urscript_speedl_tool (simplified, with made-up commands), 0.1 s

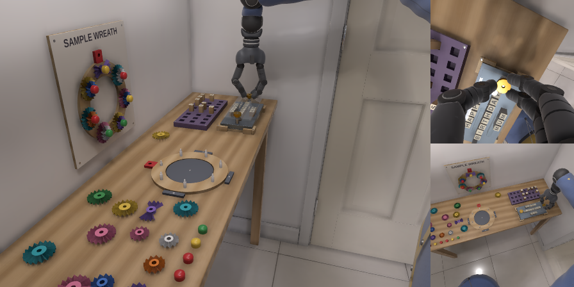R 132 405 1260, 0 100 0, 100 0 5, 15, tips 0 -20 176, 15 17 177, -15 18 178. Base. Camera 478, 0 45 89, 100 0 0

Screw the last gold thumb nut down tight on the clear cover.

speedl(in_tool([0.005, -0.002, -0.001, 0.00, -0.03, 1.80]), a=5)
rq_move(255)
set_thumb([0.000, 0.000, 0.000])
set_index([0.000, 0.000, 0.000])
set_middle([0.000, 0.000, 0.000])
set_base([0.000, 0.000, 0.00])
